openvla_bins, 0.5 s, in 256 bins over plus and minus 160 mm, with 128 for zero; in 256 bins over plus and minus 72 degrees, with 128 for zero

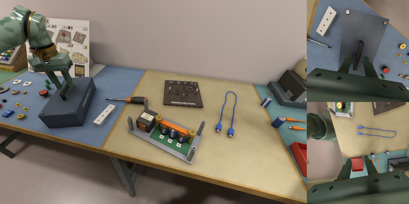R 345 -59 266, -1 73 69, 18 -67 72, 38. L -347 -66 513, 0 73 68, -100 6 -6, 36. Base. Head 0 43. Camera 1256, 0 -73 -68

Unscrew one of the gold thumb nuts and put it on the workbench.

87 149 147 127 182 178 89 124 117 48 128 171 168 82 128 128 128 128 128
